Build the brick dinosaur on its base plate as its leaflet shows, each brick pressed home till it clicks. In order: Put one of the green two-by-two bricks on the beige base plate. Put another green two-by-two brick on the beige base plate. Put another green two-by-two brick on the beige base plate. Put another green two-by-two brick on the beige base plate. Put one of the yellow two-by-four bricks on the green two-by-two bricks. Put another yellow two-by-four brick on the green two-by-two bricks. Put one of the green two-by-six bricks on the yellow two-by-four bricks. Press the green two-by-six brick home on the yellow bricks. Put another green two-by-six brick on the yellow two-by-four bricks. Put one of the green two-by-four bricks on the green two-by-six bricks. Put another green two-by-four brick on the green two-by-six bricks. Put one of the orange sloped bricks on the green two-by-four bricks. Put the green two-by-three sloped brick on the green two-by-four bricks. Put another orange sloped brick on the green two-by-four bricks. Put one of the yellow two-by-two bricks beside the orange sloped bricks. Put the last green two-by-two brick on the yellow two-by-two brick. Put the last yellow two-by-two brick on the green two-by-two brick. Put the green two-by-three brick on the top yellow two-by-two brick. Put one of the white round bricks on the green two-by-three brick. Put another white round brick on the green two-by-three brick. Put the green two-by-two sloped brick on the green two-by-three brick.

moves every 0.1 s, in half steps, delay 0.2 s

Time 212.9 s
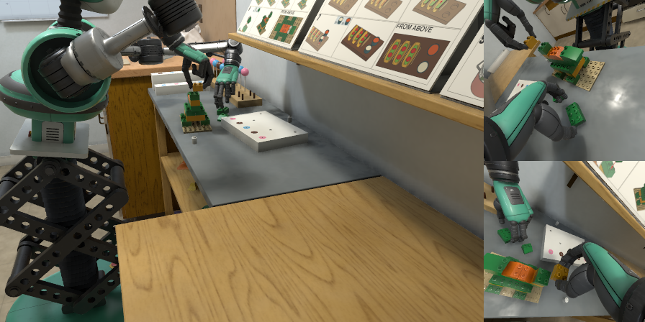C523 R463568570500600499600500506025t514525624i524564626m507566625r490541557l479541552e460508488 L482599617500600500532500595061t515492624i524415626m506415625r490460566l479461560e412554643

R492516510501492502500r500501499
R497516502
hold
hold
hold
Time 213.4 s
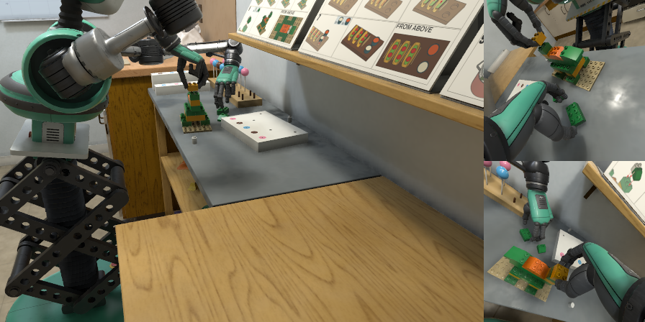C523 R459570576500600499598500520025t515525624i524564626m507566625r490542556l478542551e460509491 L482599617500600500532500595061t515492624i524415626m506415625r490460566l479461560e412554643

hold
R500500500
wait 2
R502498499503508498500
R503498498505516497500
hold
R502502499
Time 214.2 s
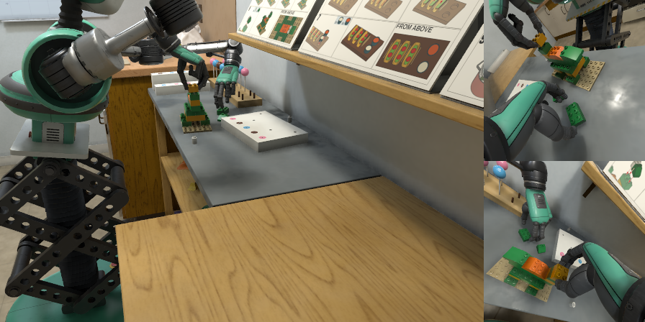C523 R459571575501600501599499516025t515525624i524564626m507566625r490542556l478542551e460509491 L482599617500600500532500595061t515492624i524415626m506415625r490460566l479461560e412554643

R503504498
R503504498
R503504498
R501504497
R501506497t507539483r500501500
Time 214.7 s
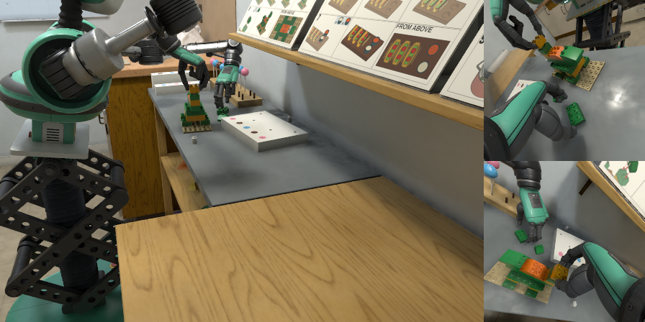C523 R460572575501600502599499512025t515525624i524564626m507566625r490542556l478542551e460509491 L482599617500600500532500595061t515492624i524415626m506415625r490460566l479461560e412554643

R502506499
hold
R499506503
R499508503
R498510501
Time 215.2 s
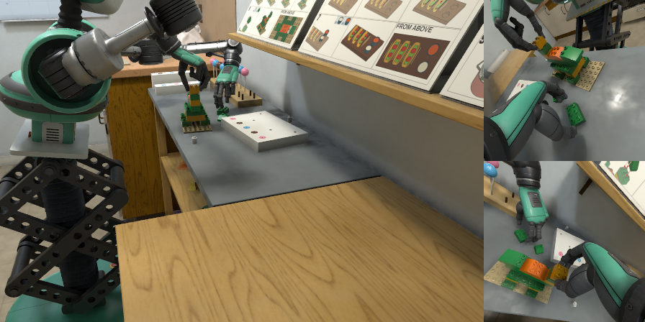C523 R460572575501600502599498513025t516524624i524564626m507565625r490543556l478542551e461509491 L482598617500600500532500595061t515492624i524415626m506415625r490460566l479461560e412554643

R498516501
R500522500
R500522500
R500522500
R498522501t504539484m498482492
